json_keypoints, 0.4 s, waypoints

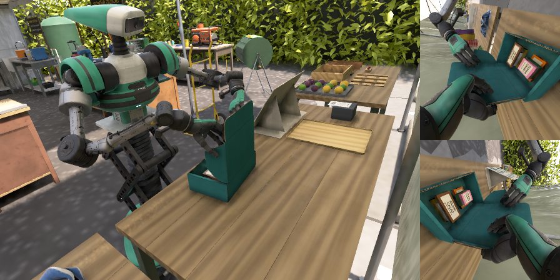R 573 -64 210, 64 10 -76, -17 99 -1, 47, tips 15 23 125, 20 81 127, 4 89 125, -12 94 121, -26 92 108. L 544 175 208, 64 4 -77, -6 100 0, 34, tips 15 -32 124, 20 -75 127, 4 -87 126, -12 -94 122, -27 -95 107. Base. Camera 1019 -613 618, -58 67 -46, 78 62 -9
{"right": {"points": [496.0, -75.9, 301.5, 578.3, -97.4, 210.4, 566.9, -30.9, 209.4], "thumb": [14.5, 22.6, 125.1], "index": [20.3, 81.5, 127.3], "middle": [4.4, 88.5, 125.3], "ring": [-11.9, 93.9, 121.4], "little": [-25.9, 91.7, 108.1]}, "left": {"points": [467.1, 170.1, 300.2, 542.3, 201.4, 208.1, 545.7, 147.9, 208.3], "thumb": [14.8, -32.4, 124.2], "index": [20.4, -75.4, 127.4], "middle": [4.0, -86.8, 125.6], "ring": [-12.3, -93.6, 121.8], "little": [-27.1, -95.3, 106.9]}, "base": [0.0, 0.0, 0.000]}

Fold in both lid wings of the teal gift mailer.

{"right": {"points": [487.6, -55.8, 300.8, 564.9, -77.9, 209.5, 565.6, -39.1, 209.0], "thumb": [16.5, 33.2, 121.8], "index": [20.1, 71.9, 124.7], "middle": [4.5, 77.9, 124.6], "ring": [-12.1, 87.6, 121.4], "little": [-27.1, 89.2, 109.4]}, "left": {"points": [462.7, 146.5, 299.8, 527.0, 205.2, 207.8, 547.7, 126.5, 208.0], "thumb": [15.3, -0.6, 122.4], "index": [20.5, -82.4, 125.3], "middle": [3.9, -82.6, 125.0], "ring": [-12.5, -81.8, 121.8], "little": [-28.3, -83.4, 108.8]}, "base": [0.0, -0.1, 0.000]}
